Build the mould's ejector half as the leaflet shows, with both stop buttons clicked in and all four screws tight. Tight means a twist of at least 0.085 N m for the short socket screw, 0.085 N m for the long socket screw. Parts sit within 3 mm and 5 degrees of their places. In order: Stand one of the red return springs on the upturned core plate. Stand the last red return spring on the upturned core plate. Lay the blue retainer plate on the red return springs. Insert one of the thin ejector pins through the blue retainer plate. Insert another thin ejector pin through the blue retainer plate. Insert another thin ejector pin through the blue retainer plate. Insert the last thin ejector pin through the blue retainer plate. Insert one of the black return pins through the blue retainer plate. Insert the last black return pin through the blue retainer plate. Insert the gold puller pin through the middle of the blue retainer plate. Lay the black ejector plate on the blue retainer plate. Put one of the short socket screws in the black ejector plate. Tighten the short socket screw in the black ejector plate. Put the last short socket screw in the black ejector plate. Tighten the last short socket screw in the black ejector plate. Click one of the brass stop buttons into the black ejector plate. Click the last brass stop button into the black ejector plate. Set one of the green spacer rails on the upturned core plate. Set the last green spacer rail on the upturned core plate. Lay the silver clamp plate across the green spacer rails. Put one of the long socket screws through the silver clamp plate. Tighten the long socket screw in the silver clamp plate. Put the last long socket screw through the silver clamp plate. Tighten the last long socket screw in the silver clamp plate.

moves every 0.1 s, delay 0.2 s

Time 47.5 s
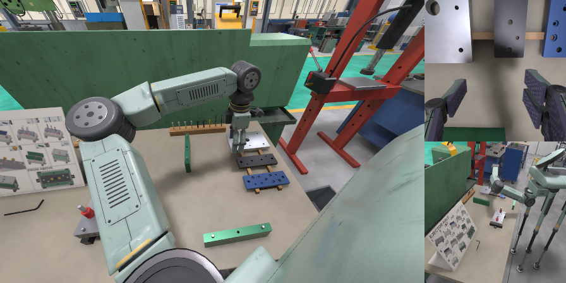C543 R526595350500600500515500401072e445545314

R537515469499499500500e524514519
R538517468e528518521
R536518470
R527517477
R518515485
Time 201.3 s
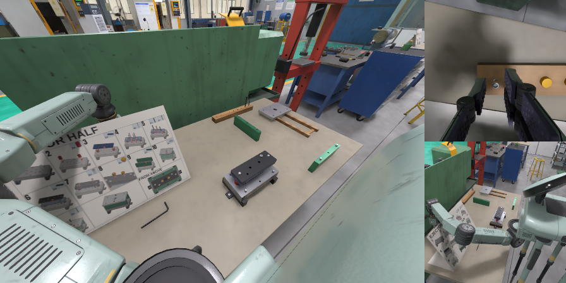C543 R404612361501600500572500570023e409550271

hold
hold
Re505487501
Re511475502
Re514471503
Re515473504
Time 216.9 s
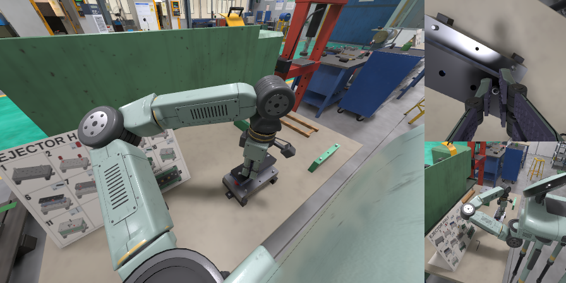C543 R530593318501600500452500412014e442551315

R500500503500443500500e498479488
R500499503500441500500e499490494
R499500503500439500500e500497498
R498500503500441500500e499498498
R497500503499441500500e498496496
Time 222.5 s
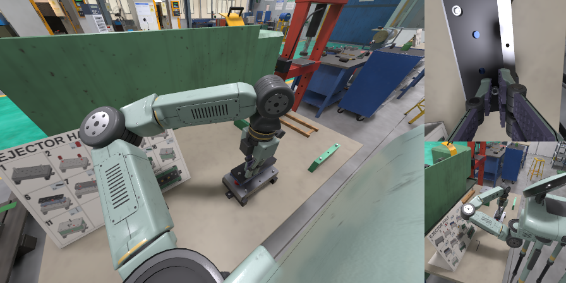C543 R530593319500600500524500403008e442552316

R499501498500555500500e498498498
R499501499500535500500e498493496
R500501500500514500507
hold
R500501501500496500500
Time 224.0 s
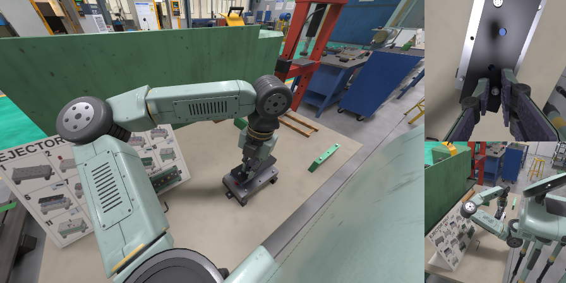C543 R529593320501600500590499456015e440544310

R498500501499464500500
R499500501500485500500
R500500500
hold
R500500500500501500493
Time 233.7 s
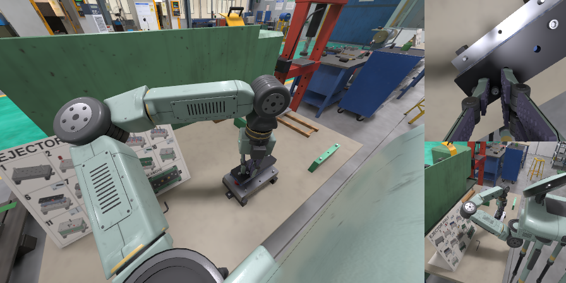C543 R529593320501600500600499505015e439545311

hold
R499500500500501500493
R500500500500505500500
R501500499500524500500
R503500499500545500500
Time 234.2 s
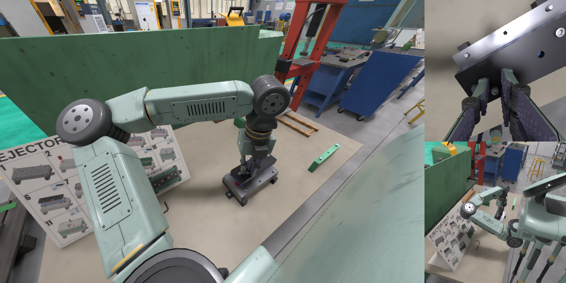C543 R529593320500600500600500506011e439546311

R503500499500557500500e506518512
R503500498500560500500e505513509
R502500497500561500497e503503503
R502500497500560500500e501498500
R501500497500560500500e501503502
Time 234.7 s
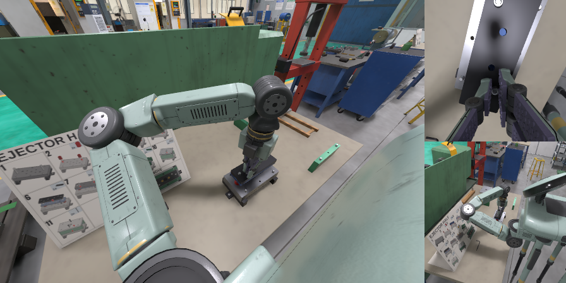C543 R530593319500600500563500423008e442552316

R500500497500560499500e499502500
R499500497500559499500e498499498
R499500497500556500500e498499499
R499501498500536500500
R499500500500515500507
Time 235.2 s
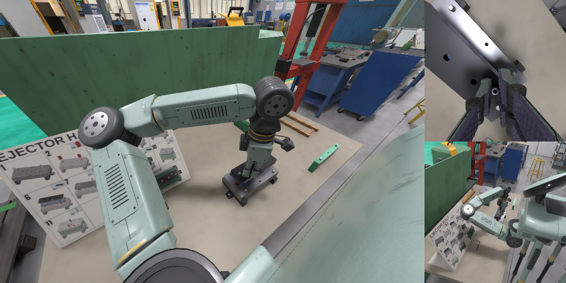C543 R530593318501600500464500407008e442552316

R500500500
R500501500500496500500
R501501501500476500500
R500500503500454500500
R500500503500442500500
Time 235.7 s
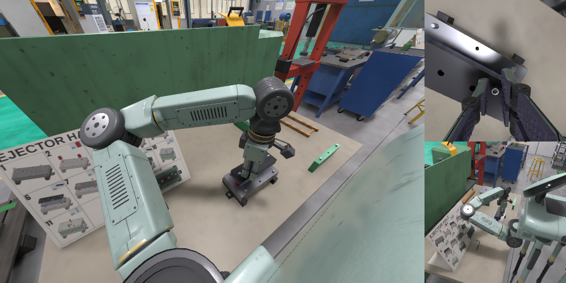C543 R530593318501600500464500407015e441551315

R500500503500441500500e498483490
R499500503499441500500e500499499
R499500504499440500500e499502501
R498500503500441500500e498499498
R497500502500441500500e498499497
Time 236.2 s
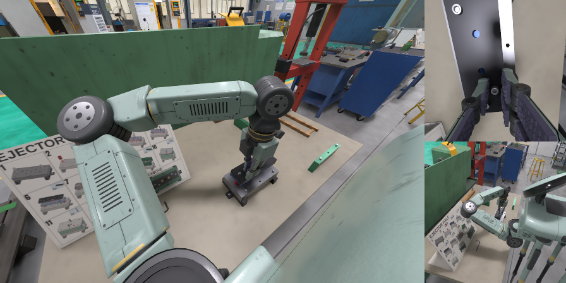C543 R530593319500600499564499423015e440544311

R497500501500441500500e497498496
R497500501500444500500e497502499
R498500500500464500500
R499500500500485500500
hold
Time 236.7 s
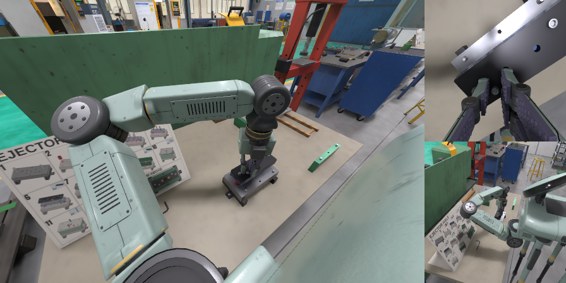C543 R528593320501600500600499505015e439544310

hold
R500500500500501500493
R500500500500505500500
R502500500500524500500e503515510
R503500500500545500500
R503500499500556500497
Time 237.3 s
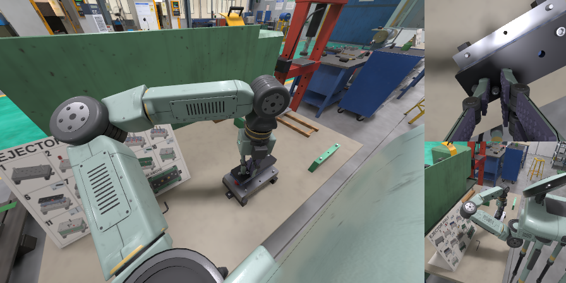C543 R529593320501600500600499501010e439546311

R503500498500559500500e506514510
R502500498500560500500e502500502
R502500497500559500500e500500501
R501500497500559500500e501501501
R501500497500560499500e500499499
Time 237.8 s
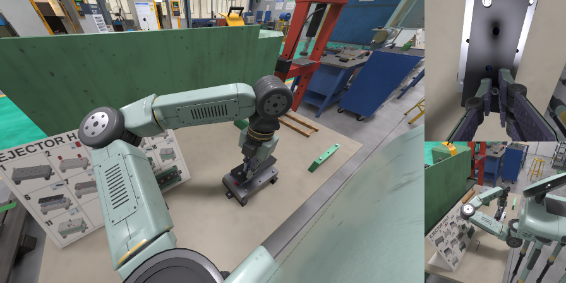C543 R530594319500600500555500416008e442552316

R500500497500559499500e499500499
R499500497500556499500e498499498
R499500498500537500500
R500500500500514500506e500497499
hold
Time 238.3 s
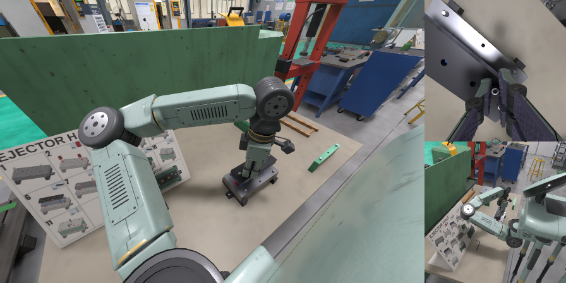C543 R530593318501600500457500410008e441552315

R500500501500495500500
R500501501500476500500
R500500502500455501500
R500500503500443501500e500482491
R500500503500440500500e499488493
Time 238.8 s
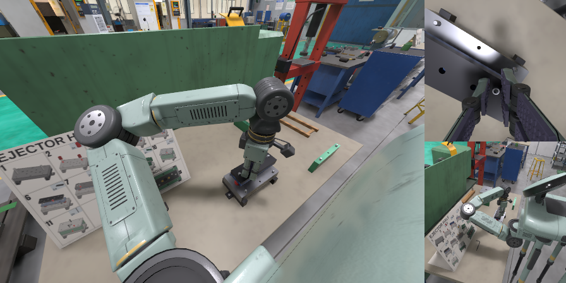C543 R530594318501600500472500404015e441546312

R499501503500440500500e498497497
R498500503500441500500e498500499
R498500503500440500500e497500498
R497500502500441500500e497501498
R497500501500441500500e497504500
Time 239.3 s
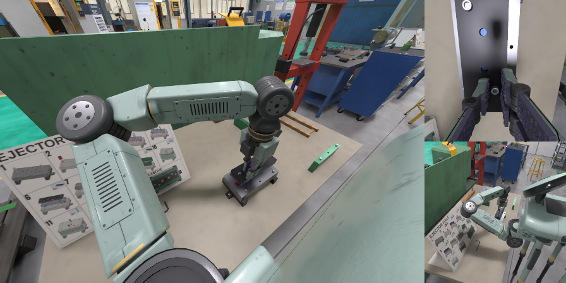C543 R530594320500600500571500430015e440543311

R498500501499445500500e497498497
R498500501499463500500
R499500500500485500500
hold
hold
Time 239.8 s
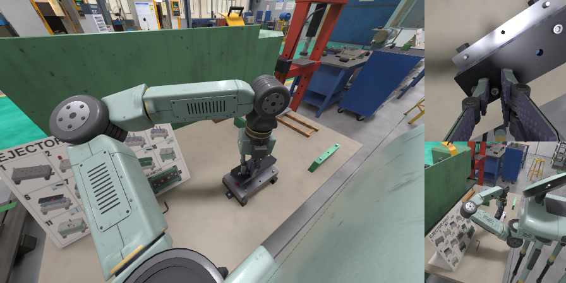C543 R528593320500600499600500507015e439542309

R500500500500501500493
R500500500500505500500
R501500500500524500500e503515510
R503500499500545500500
R503500499500556500500
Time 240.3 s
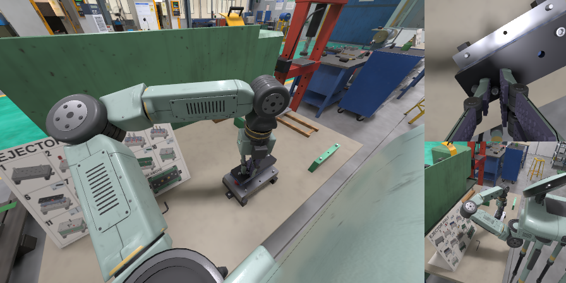C543 R529593320500600500600500501009e439544310

R503500498501559500497e505516511
R502500498501559500500e505510507
R502500497500560500500e503503503
R501500497500560500500e500498499
R500500497500560499500e500502500
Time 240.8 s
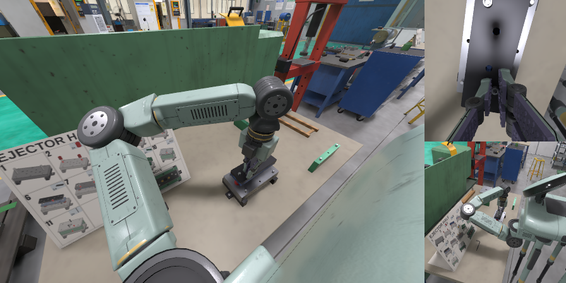C543 R530594319500600500555500416008e442553316

R500500497500560499500e499502500
R499500497499556500500e499501500
R499500498500536500500
R500500500500514500507e500499499
hold
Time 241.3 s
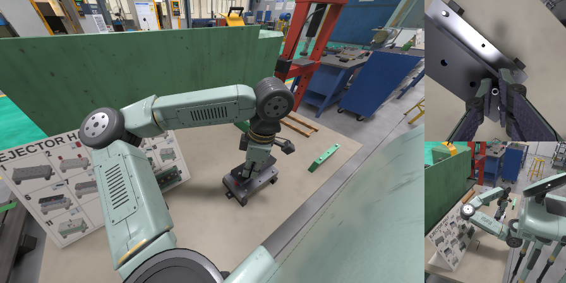C543 R530593318501600500457500410008e442553316

R500500501500496500500
R500501501500476500500
R500500502500454500500
R500500503500443500500e498472485
R500500503499440500500e498484491
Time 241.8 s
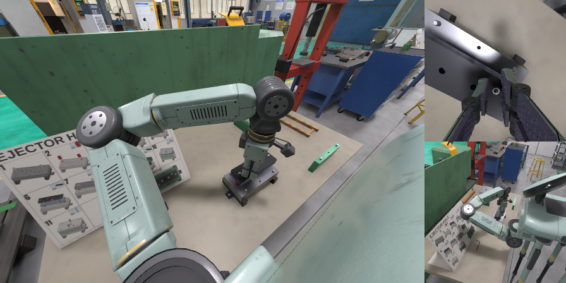C543 R530593318501600500472500404015e441547313

R499500503499439500500e500498499
R498501503500440500500e499502500
R498500503500440500500e499500499
R497500502500440500500e499503500
R497500501499440500500e498503500
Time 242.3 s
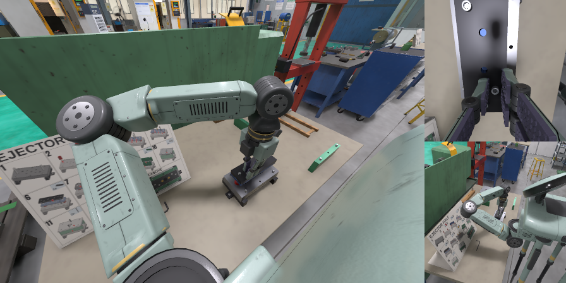C543 R530593320500600500571500429015e440543310

R497500501499445500500e497501498
R498500500500463500500
hold
hold
hold
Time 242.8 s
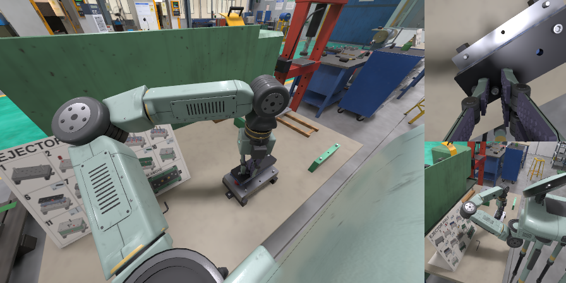C543 R529593320501600500600499507015e439543309

R500500500500500500493
R500500500500504500500
R501500500500524500500e503515510
R503500500500546500500
R503501499500556500497
R503501499501559500500e505514509
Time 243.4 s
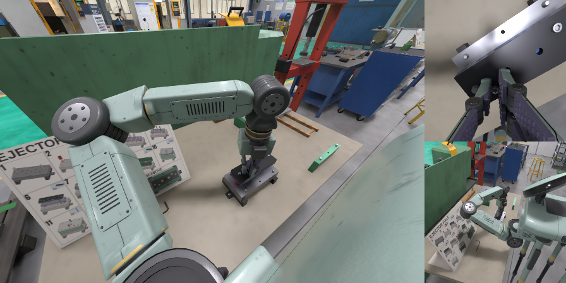C543 R529593320501600500599499485009e440548313

R502501498501560500500e503505504
R502501498500560500500e502502502
R501501498500560500500e500499500
R501501497500560499500e500501500
R500501497500559499500e500504501
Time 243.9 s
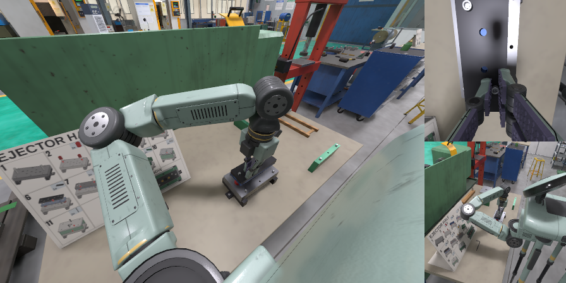C543 R530593319500600500534500406008e442552316

R500501498500557500500e499497498
R500501499500535500500e498492496
R500501500500514500507
hold
R500501501500496500500
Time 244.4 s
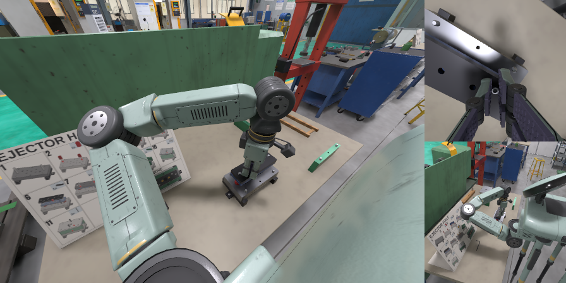C543 R530594318500600500453500412008e441551315

R500501501500476500500
R500501502500455500500
R500501503500443500500e498480488
R500500503500441500500e499491494
R499500503500441500500e499499499
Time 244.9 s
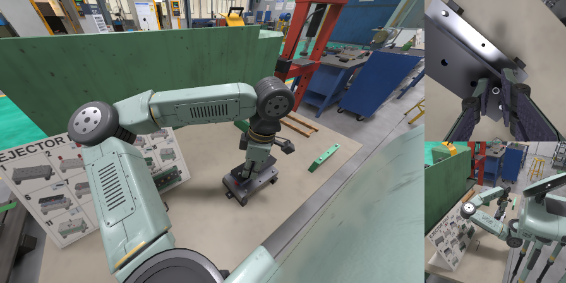C543 R530594319500600500492500400015e441544311

R499500503500441500500e499500500
R498500502499441500500e498500499
R497500502499441500500e496501498
R497500502500443500500e497502499
R497501501500446500500e497499497
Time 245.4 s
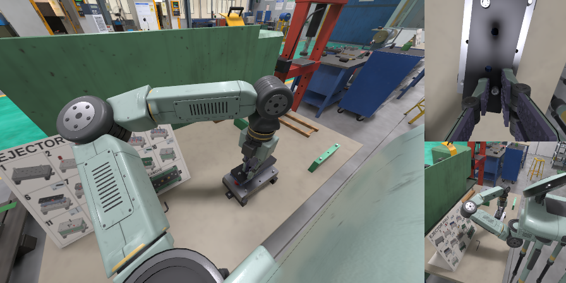C543 R529593320500600499582499443015e440544311

R498501500500464500500
hold
R500500500500497500500
hold
hold
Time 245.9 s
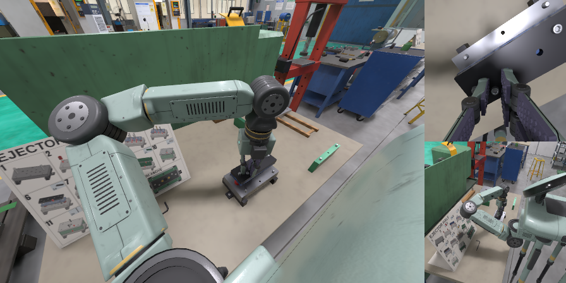C543 R529594320501600500600499502015e439543309

R500500500500501500485
hold
hold
hold
hold
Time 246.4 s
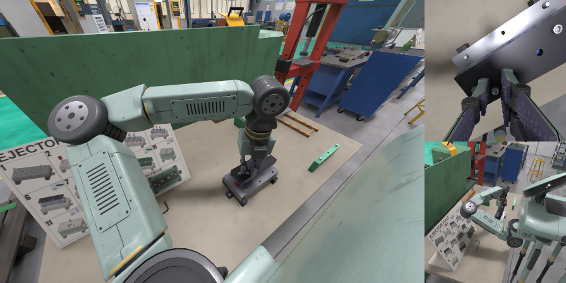C543 R529593320501600500600499502015e439543309

hold
R500501499
hold
hold
hold
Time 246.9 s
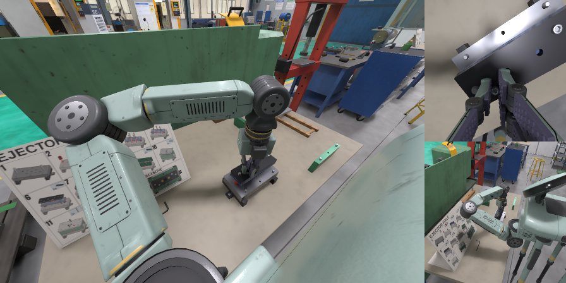C543 R529593320501600500600499502008e439543309

hold
hold
R501501499500524500500
R502501499500544500500e505526516
R502501499500536500500
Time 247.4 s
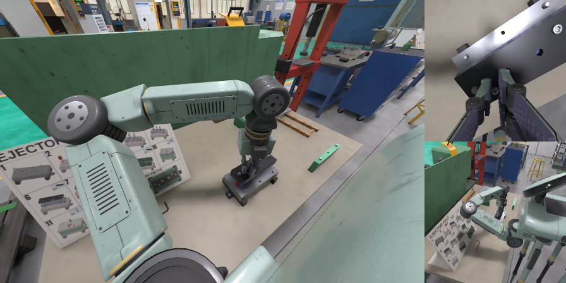C543 R529593320501600500600499491008e439544310

R501501499499516500500
hold
hold
R500501499500520500500
R501501498500536500500e503512507
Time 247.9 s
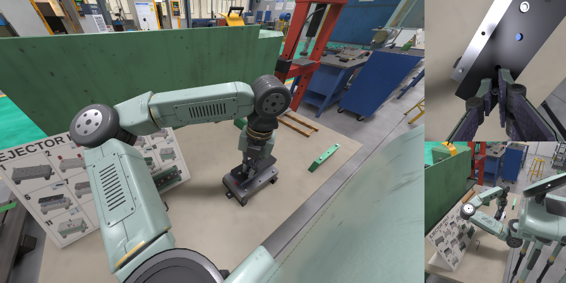C543 R529593320501600500592499460008e440550314

R501501499500529500500
R500501499500513500500
hold
hold
R500501499500521500500e499494497
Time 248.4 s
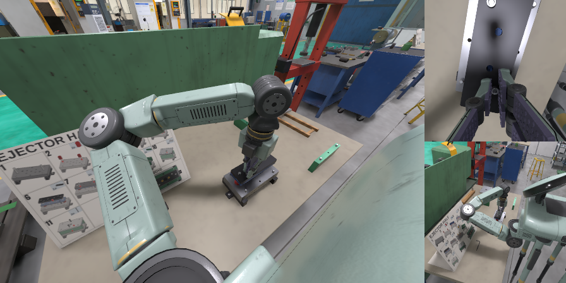C543 R530593320501600500573499432008e441553316

R501501498500537500500e501498500
R500501499500529500500
R500501500500512500500
hold
hold
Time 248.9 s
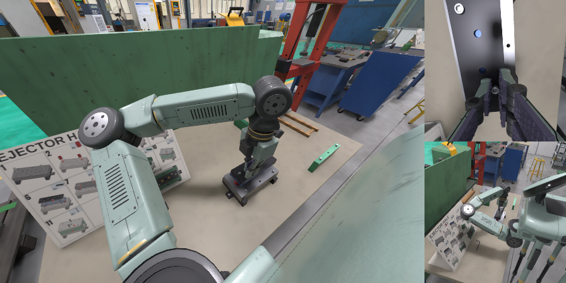C543 R530593319501600499545499411009e442553316

R500501500500501500510
R500501500500501500506
hold
hold
R498495503
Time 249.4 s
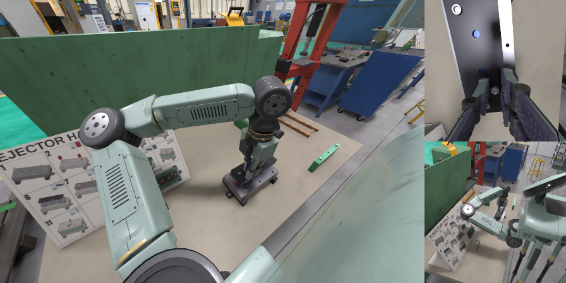C543 R530593319501600499545499410015e442553316

R495486508
R488483519500497500515
R479488533500492500500e486490486
R472496544500488500500e483486481
R470500547500486500500
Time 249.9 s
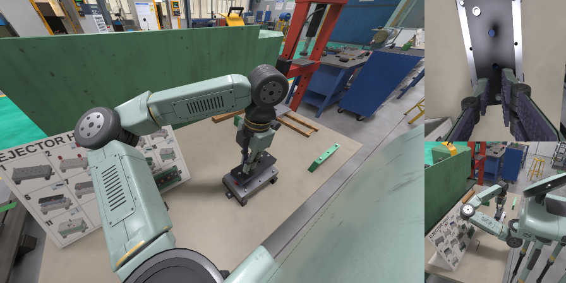C543 R525588327501600499549499413021e439551313

R470501548501485500500
R469502549501486501500
R469503549501487501500
R470504547501487500500
R468504548501487500500
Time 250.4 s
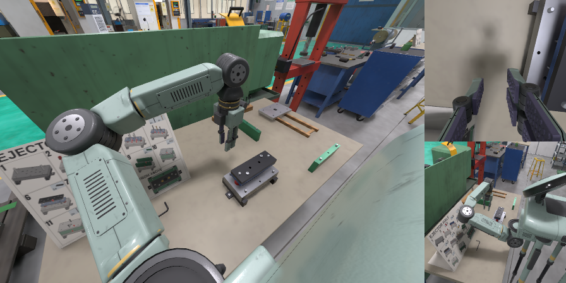C543 R510589352501600499568499427030e433550308

R467503546501487501500
R464503544501487501500
R461503539501486501500
R455503535501485500500
R451504528501485500500
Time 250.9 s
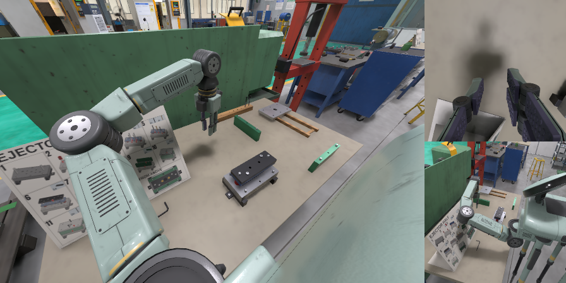C543 R491590374501600499584499445030e433551309

R449504520501486501500
R445504514501486501500
R444503507501486501500
R444503500501486500500
R445503496500487500500e482506482
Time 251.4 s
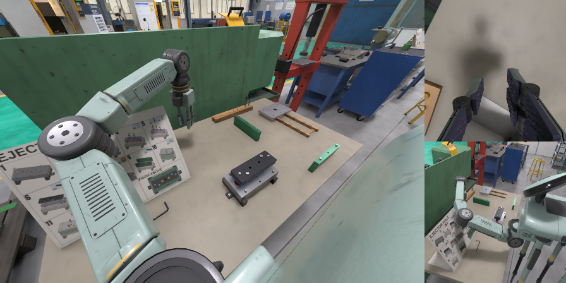C543 R464592384501600500595499469030e428553304

R443504494500486501500
R444505494500485501500
R445506494500485501500
R453508494500488500500
R464511496
